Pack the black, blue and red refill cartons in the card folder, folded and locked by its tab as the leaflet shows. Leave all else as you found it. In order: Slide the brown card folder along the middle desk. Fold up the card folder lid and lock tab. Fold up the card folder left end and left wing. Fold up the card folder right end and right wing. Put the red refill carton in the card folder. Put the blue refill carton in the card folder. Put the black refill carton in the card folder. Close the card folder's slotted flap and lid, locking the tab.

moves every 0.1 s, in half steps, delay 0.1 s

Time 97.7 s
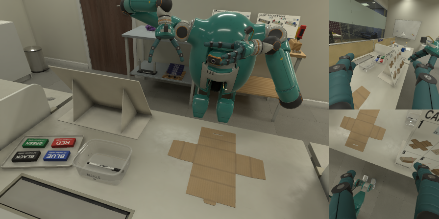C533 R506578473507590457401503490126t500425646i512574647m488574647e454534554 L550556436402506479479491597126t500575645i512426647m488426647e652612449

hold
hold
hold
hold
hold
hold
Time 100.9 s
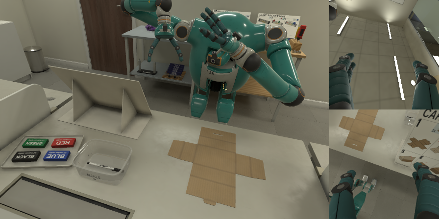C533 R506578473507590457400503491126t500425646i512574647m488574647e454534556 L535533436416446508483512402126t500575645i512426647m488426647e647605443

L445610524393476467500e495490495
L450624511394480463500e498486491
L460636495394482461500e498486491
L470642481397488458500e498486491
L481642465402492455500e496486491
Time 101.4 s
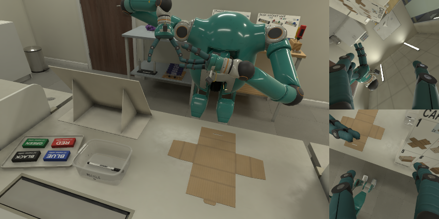C533 R506578473507590457400503491126t500425646i512574647m488574647e454533556 L522567439403494523489425434126t500575645i512426647m488426647e644603442

L495640452408494454500e496486491
L508634438413498451500e498488491
L522624429419500451500e495488493
L534614424426502448500e495490493
L543600422432504447500e495488495
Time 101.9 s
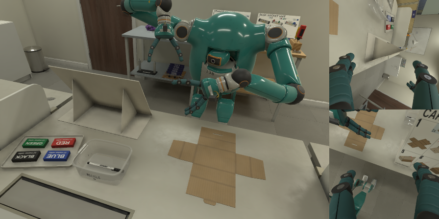C533 R506578473507590457400503491126t500425646i512574647m488574647e454534556 L524604423413548504452413506126t500575645i512426647m488426647e644601440

L548586423438504449500e495490495
L552570424444504450500e497492495
L558560427452504452500e497494497
L556544433459502456500e497494497
L555534439464502459500e497494497
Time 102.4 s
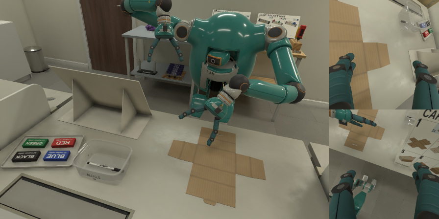C533 R506578473507590457400503491126t500425646i512574647m488574647e454534556 L540625401442577473422457546126t500575645i512426647m488426647e643599439

L551528448470502462500e497496497
L546518453475500468500e497494497
L540514462480500473500e496496499
L533508471483500478500e498498500
L525506479488500483500e498498500
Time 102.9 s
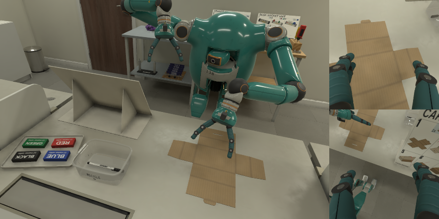C533 R506578473507590457400503491126t500425646i512574647m488574647e454533556 L553631388466582454415495553126t500575645i512426647m488426647e642597438

L518504486492500488500e498500498
hold
L502500498498500498500
hold
hold
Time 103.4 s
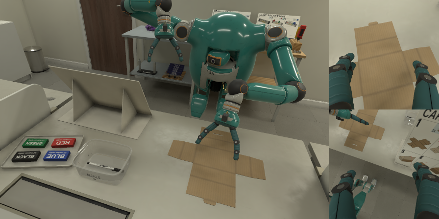C533 R506578473507590457400503491126t500425646i512574647m488574647e454534556 L556631385472582450415504553126t500575645i512426647m488426647e642597438

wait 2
R499500496498498502500
R498498489493494503500
R498496483491490504500
R497494477488486506500
R497490470484482509500
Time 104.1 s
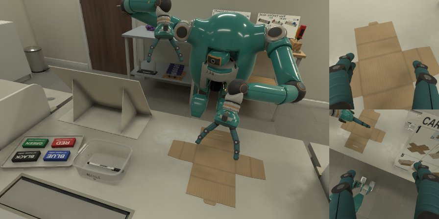C533 R505577471507588453401500485126t500425646i512574647m488574647e454534556 L556631385472582450415504553126t500575645i512426647m488426647e642597438

R496488464479478512500
R495486460476474515500
R493482457473472518500
R492478453470470522500
R495476452468466525500
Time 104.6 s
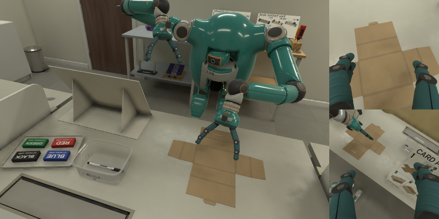C533 R504573460509577437408481465126t500425646i512574647m488574647e454536555 L556631385472582450415504553126t500575645i512426647m488426647e642597438

R495472450465464529500
R495470450463462535500
R497466450460460540500e493518496
R501462453457458545500e491526496
R504458456453458551500e493524494
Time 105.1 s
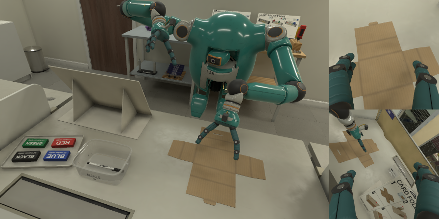C533 R503564446514555418437441450126t500425646i512574647m488574647e453538555 L557631385472582450415504553126t500575645i512426647m488426647e642597438

R507460461453458555500e495520495
R512458466451458561500e495520495
R516462473450460566500e493524494
R521464478447460570500e493524494
R526464485444460573500e495520495
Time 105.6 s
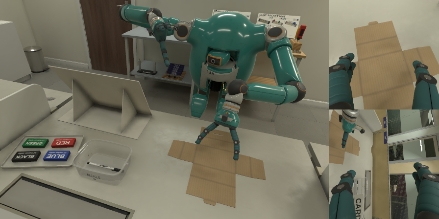C533 R507552437527525407500403474126t500425646i512574647m488574647e451543554 L556631385472582450415504553126t500575645i512426647m488426647e642597438

R532474495443462577500e495522495
R538480503441462579500
R543490510439462580500
R545498517434464583500
R548506525429466586500
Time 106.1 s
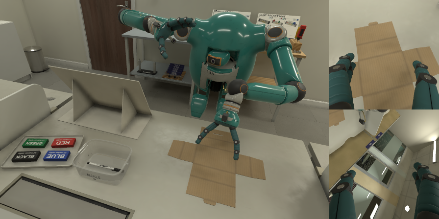C533 R518546437551501414564432537126t500425646i512574647m488574647e450548552 L556631385472582450415504553126t500575645i512426647m488426647e642597438

R550516532425466587500
R553528537423466585500
R552540541423466585500e496530491
R547552544422466583500e498524491
R543562545422464579500
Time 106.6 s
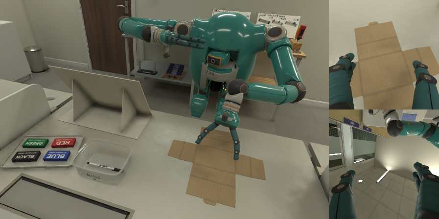C533 R533555449579499439556542572126t500425646i512574647m488574647e449559549 L556631385472582450415504553126t500575645i512426647m488426647e642597438

R537572543425462577500
R531580542425462575500
R524586540427460569500
R518590539431458566500
R508592535434456563500
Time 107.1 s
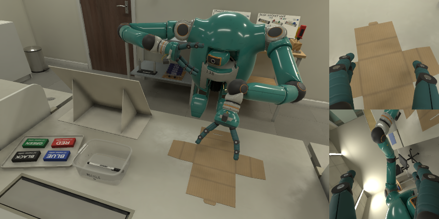C533 R541575460591519462494594533126t500425646i512574647m488574647e449566546 L556631385472582450415504553126t500575645i512426647m488426647e642597438

R501590533439456560500e503520486
R494590527444456555500e500514490
R490586524449456552500e504516484
R485580521452456548500
R479574518457458545500
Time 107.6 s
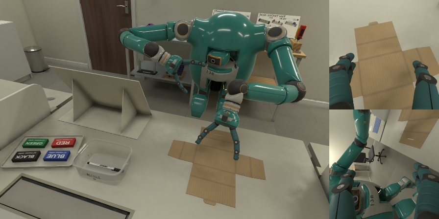C533 R540600468585549480447579469126t500425646i512574647m488574647e449572543 L556631385472582450415504553126t500575645i512426647m488426647e642597438

R476570513464460541500
R475562509469462538500
R476554507472464535500e505520487
R478546507477468530500
R478540505480472526500
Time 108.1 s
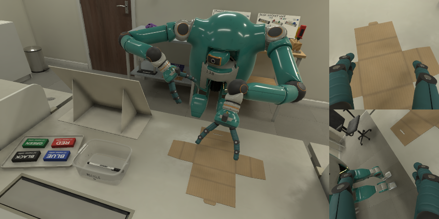C533 R533617471569571488444542428126t500425646i512574647m488574647e450577540 L556631385472582450415504553126t500575645i512426647m488426647e642597438

R479534503482476523500
R483528502488480518500e503510495
R487522501491484514500e503512495
R490514500493490511500e501506496
R494508501496494507500
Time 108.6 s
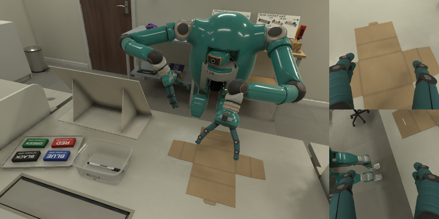C533 R528626472557581490455522414126t500425646i512574647m488574647e451579539 L556631385472582450415504553126t500575645i512426647m488426647e642597438

hold
hold
hold
Rt500506500i500494500m500494500 L502528498
Rt500512500i500488500m500488500 L505552497500498500500
Rt500511500i500489500m500489500 L504558499
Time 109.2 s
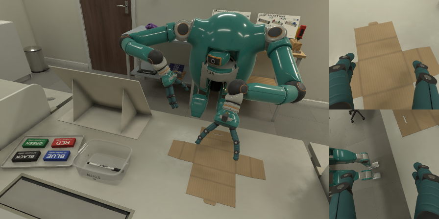C533 R527626472556582490455521413126t500427646i512572647m488572647e451579538 L557633385472582450415504553126t500575645i512426647m488426647e642598438

R500500500t500509499i500490499m500490499 L502548500
Rt500507500i500489500m500489500 L500538500
Rt500506500i500489500m500489500 L502528502500500498500
Rt500506500i500488500m500488500 L504514519503500497500
Rt500507500i500489500m500489500 L507508541509500496500
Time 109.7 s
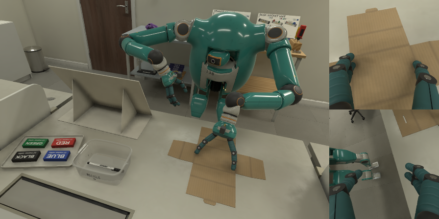C533 R527626472556582490455521413092t500443646i512552647m488552647e451579538 L557645385474582450415505552126t500575645i512426647m488425646e643603441

Rt500507500i500489500m500489500 L509506558512498494500
Rt500508500i500488500m500488500 L511506570510498494500m500502501
Rt500509500i500488500m500488500 L513506579509500496500e513522515
Rt500509500i500488500m500488500 L514506583511500496500m500503501
Rt500509500i500495500m500495500 L513506585511500496500
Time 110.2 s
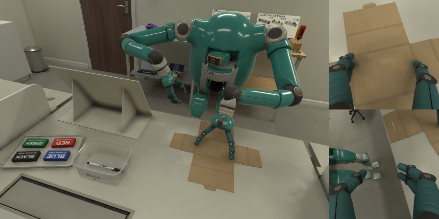C533 R527626472556582491455521413066t500453646i512536647m488536647e451579538 L559645400477586455415504552126t500575645i512426647m488424646e645605443

Rt500510500i500495500m500495500 L513506585509498496500m500505502
Rt500512500 L513504585510498494500m500506502
Rt500503499i500495499m500495499 L512504581511500496500
Rt500512497i500489497m500489497 L509504551509500498500m500506502e503504503
Rt500504499i500498499m500498499 Lm500506503e502498498
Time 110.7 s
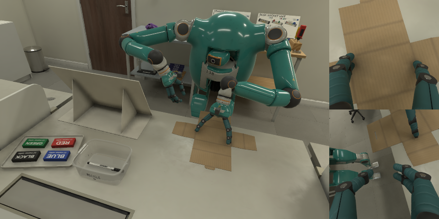C533 R527626472556582491455521413043t500467646i512528647m488528647e451579538 L562645422480590462415504552126t500576645i512426647m488424645e647609446

Rt500512498i500494499m500494499 Lm500507503
Rt500498501i500506501m500506501 Lm500507503
Ri500505501m500505501 L501506504m500507503
L506506520e509494496
Rt500498501 L510506537502502500500m500508503e514488491
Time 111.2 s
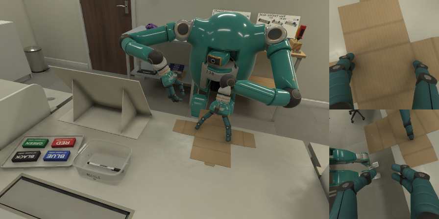C533 R527626472556582490455521413035t500473645i512525646m488525646e451579538 L563645424481591463415504552126t500576645i512426647m488424646e647609445

L514506544e515494497
L514506546m500508503e513494497
L514506546504502501500m500508503e512490494
L513504544e511494496
L510492529t500499501e505494497
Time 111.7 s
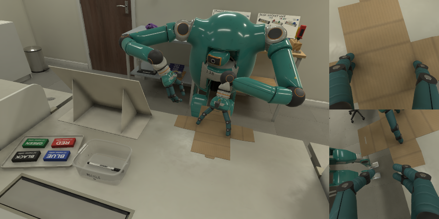C533 R527626472556582490455521413039t500471646i512527646m488527646e451579538 L566645435481591463416504554126t500576645i512426647m488425646e649606443

L506478510t500495500i500504500m500509501e503480488
L506470485t500488500i500512500m500511499e508472483
L509470471i500512500
L512472466t500490499i500511499m500508498
L514474464t500493499i500511499m500510499
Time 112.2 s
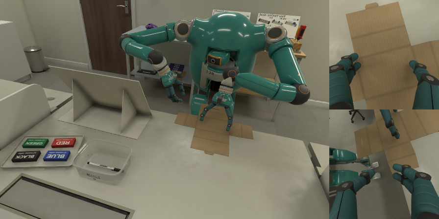C533 R527626472556582490455521413039t500471646i512527646m488527646e451579538 L568640435480591464416503554110t500565646i512437647m488439647e651601440

L512478464502500502500t500493500i500512500m500511500
R502502498 L511482468503500505500t500493500i500513500m500512500
R515504499500498498500 L511488472505500505500t500493500i500513500m500512500
R527506498502496498500 L509494478508498508500t500492500i500512500m500512500
R533508497502496498500 L509496479510498510500t500492500i500512500m500512500
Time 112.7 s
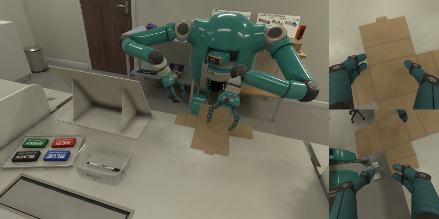C533 R529626472557582491456521413039t500471646i512527646m488527646e451580538 L571634427478591466416500554082t500554645i512455646m488455647e657596439

R536508496502496498500 L509496478511500513500t500491500i500512500m500512500
R536506496502496498500 L511496478509500512500t500491500i500510500m500510500
R535506498502496498500 L511496478510498510500t500491500i500505500m500505500
R533508497502496498500 L509498479510498510500t500488500i500504500m500503500
R533508497502496498500 L509498478511498513500t500488500i500502500m500502500
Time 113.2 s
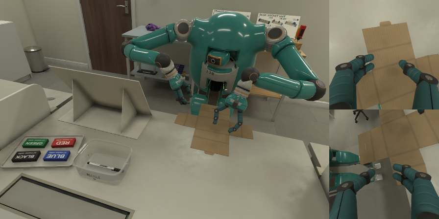C533 R538628471558581495459524412039t500471646i512527646m488527646e454587530 L574633421469592475416486552054t500541645i512470646m488470647e665595440

R534508495502498498500 L509498478512500511500t500495499i500506499m500506499
R536508496502498498500 L509496478510500510500t500484495i500515496m500515496
R535508498502496498500 L509496479509498512500t500497500i500502500m500502500
R535508498503496497500 L511498478509498512500t500500501i500495501m500495501
R536506496503496497500 L511498478510498510500i500492502
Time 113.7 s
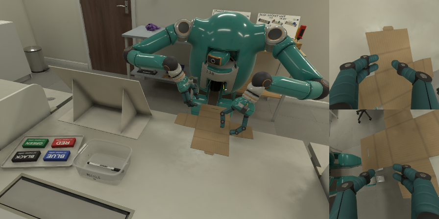C533 R547630470559580499463526411039t500471646i512527646m488527646e459593522 L576632416459590483418471549027t500524643i512480644m488480645e671595442

R534506495502496498500 L509498478510500510500
R533508497502496498500 L509498478512500511500
R533508497502498498500 L509500479512498511500
R533508497502498498500 L509498479509498512500
R535508498502496498500 L511498478510498510500
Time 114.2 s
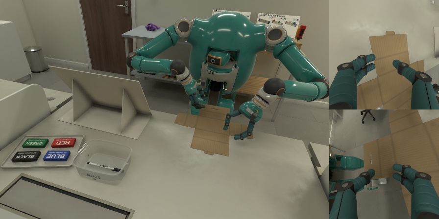C533 R557632469561579503466529411039t500471646i512527646m488527646e464598515 L578632410450586492421458545039t500528645i512473646m488472646e674595444

R535508498502496498500 L511498478510498510500
R534506495502496498500 L509498478510498510500
R534506495502496498500 L509498478510500510500
R535506498502496498500 L509498478509500512500
R535508498 L509498478509498512500
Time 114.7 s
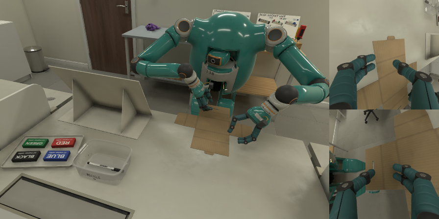C533 R566634469562578507470532410039t500471646i512527646m488527646e470602508 L580631404441581499425446539039t500528645i512473646m488472646e676596445

R533508497502498498500 L511498480510498510500
R534506495503496497500 L509498479512498511500
R531508497 L508500481510498510500
R521506499500498498500 L505500489505500507500
L501498496502500502500
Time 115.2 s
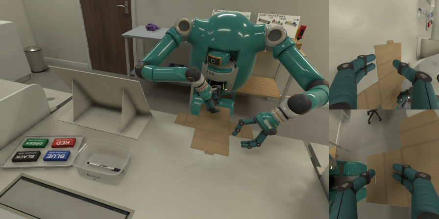C533 R575636468563577510473534410039t500471646i512527646m488527646e477605503 L583630399433574506431435532039t500528645i512473646m488472646e676598446

hold
L500500500
hold
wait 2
L500502500
hold
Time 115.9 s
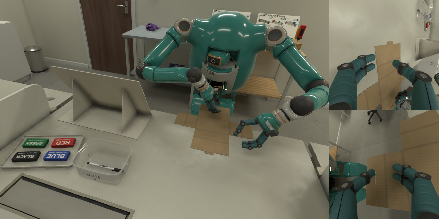C533 R576636468563577511473534410039t500471646i512527646m488527646e478606502 L583630398432573507432434532039t500528645i512473646m488472646e676598446

hold
hold
R492514506500498500500
R487528513500496500500
R489534512
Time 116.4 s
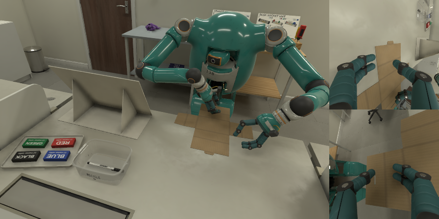C533 R575638469563577511474534410039t500471646i512527646m488527646e477606503 L583630398432573507432434532039t500528645i512473646m488472646e676598446

R495530505 L498502502
R498528502 L484518507
R500522500 L468536515
R500514500 L459540517
L455530516
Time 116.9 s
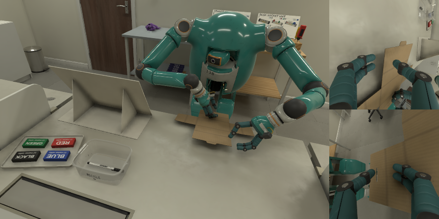C533 R574645470563577512475535410039t500471646i512527646m488527646e477609507 L578635400432573507432434532039t500528645i512473646m488472646e674600446

L453518516
R500496500 L456510514
R498478491 L471504510
R496458481
R492454473495504503500
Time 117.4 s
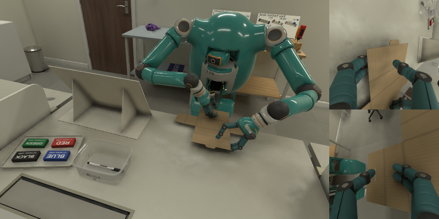C533 R574642469563577512475534409039t500471646i512527646m488527646e477608506 L568639404432573506432434532039t500528645i512473646m488472646e667603446

R487462468488508506500
R481476465479512510500
R480486461475516513500
R481492459473520512500
R479494456471520512500 L500500500
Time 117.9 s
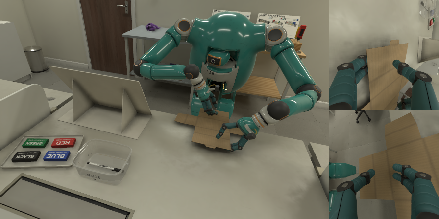C533 R569635459557582492463517409039t500471646i512527646m488527646e475602503 L568639404432573506432434532039t500528645i512473646m488472646e667603446

R479494458471520512500
R479494458470520514500
R479496458472520514500
R479496458472518514500
R479496458470518514500
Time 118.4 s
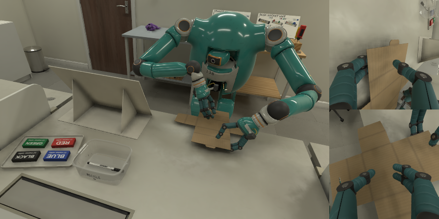C533 R563634446543581461446488417039t500471646i512527646m488527646e473602504 L569639404432573506432434532039t500528645i512473646m488472646e667603446

R481496459471520512500
R482500461471520512500
R484506463473518512500
R486518470481512510500
R489530477488508506500
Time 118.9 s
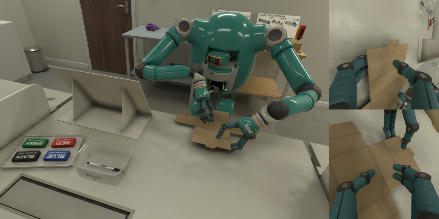C533 R558634435526572435436462433039t500471646i512527646m488527646e476606505 L568639404432573506432434532039t500528645i512473646m488472646e667603446

R493542486
R496544491
R497532495508500494500
R497518497516500485500
R495510497519500480500
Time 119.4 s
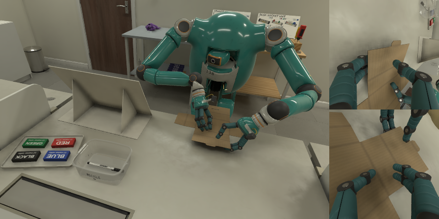C533 R557642432526571435434464434038t500473645i512527646m488527646e478610508 L568639404432573506432434532039t500528645i512473646m488472647e667603446

R495512497521500480500
R495512497521500480500t500497500 Lm500501500
R495512497519502482500t500496501
R496512499513502489500t500496501
Rt500496501m500501501
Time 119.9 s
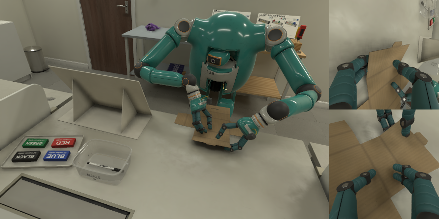C533 R556644431539575446429487430038t500473645i512527646m488527646e475607508 L568639404432573507432434532040t500528645i512473646m488470647e667604446

R500510502504500499500 Lm500503499
Rt500496501 Lm500504499
Rm500501502
Rt500496501
Lm500505499
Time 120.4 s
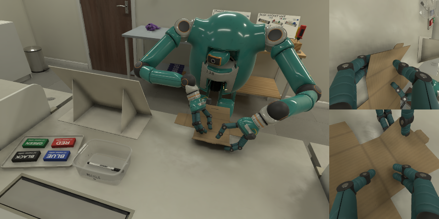C533 R556644431539575447429488430039t500472645i512527646m488527646e474607508 L568639404432573506432434532040t500528645i512473646m488470647e667604446

R500510502
Rm500502501
hold
Rm500503501
Lm500505499
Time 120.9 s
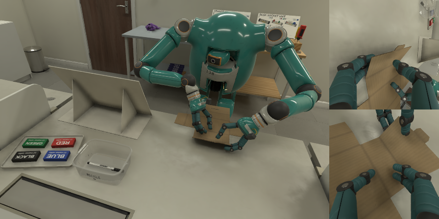C533 R556644431539576447429488430039t500471646i512527646m488527647e474607508 L568639404432573506432434532039t500528645i512473646m488471646e667604446

hold
R500508502 L502494502491500502500
R500506502m500503501 L503488507476500507500m500505500
Rm500504501 L503486513467500509500m500504500
L505484515467500511500
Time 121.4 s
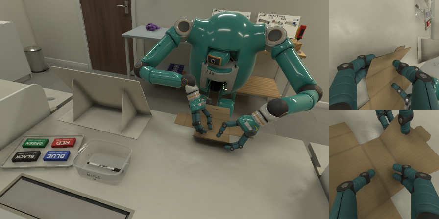C533 R556644431539576448429488430039t500471646i512527646m488527647e474606508 L569638404430571498434436540038t500528645i512473646m488473647e670604447

L506486518467500511500
L508488520467500511500
L505490515476500507500
hold
Rt500499500 L516506485509500498500m500502499
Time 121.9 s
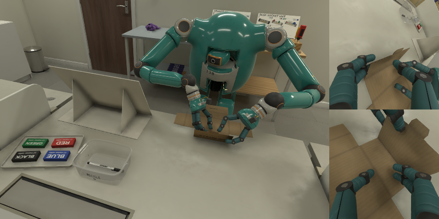C533 R556644431539576448429489430041t500469646i512527646m488528647e474606508 L570635408424562480439444556038t500528645i512473646m488473647e679607455

L537516465524500493500
Rt500501500 L535512463522506486500
Rm500503500 L516502475508518483500
L501492486498526483500m500499500
Rt500501500 L494488488491528484500m500498500
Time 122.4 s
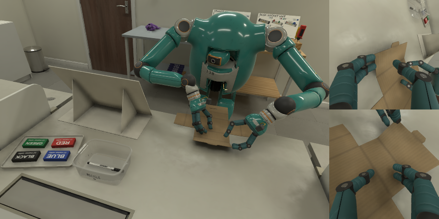C533 R556644431540576448429489430042t500469646i512527646m488529647e474606508 L576636402430571494438443555037t500528645i512473646m488475646e678602450

Rt500501500 L490486490489528483500
Rt500502500 L488486491488530481500
L488484491488530481500
Rm500501500 L488486491489530483500
Rm500500501 L487488493489530483500
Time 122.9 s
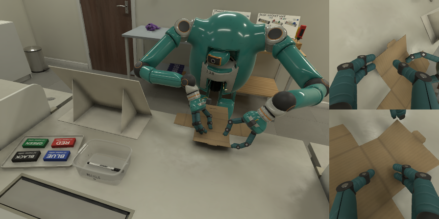C533 R556644431540576448429489430042t500470646i512527646m488530647e474607508 L574632400442581504448459575038t500528645i512473646m488473646e669594441

Rt500502499 L487488493489528483500
Rm500499500 L485488494488528483500
L485490494488530483500
L482492496490530481500
Rt500499500 L482494498490530481500
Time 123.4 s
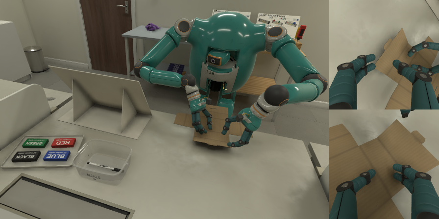C533 R556644431539576448429489430039t500472645i512527646m488528646e474607508 L570629398457590510467474591038t500528645i512473646m488473646e658587435

Rt500499501 L479494501488530483500
L479496501488528483500
Rm500500501 L477498503489528483500
L474500506489530483500
L472504506488530483500
